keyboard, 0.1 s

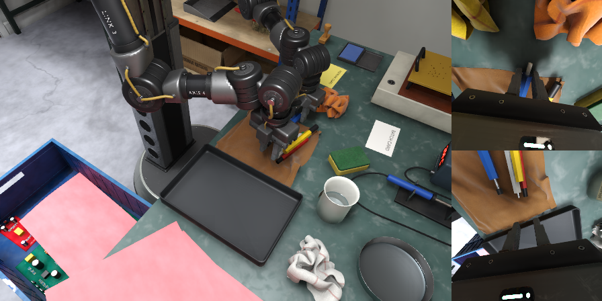R 113 647 500, 0 100 0, 71 0 -70, 28. L 229 717 693, 4 100 4, 74 0 -67, 21. Base. Camera 741, 0 79 61, 100 0 0

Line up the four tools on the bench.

L> a7 s2 q1 x8
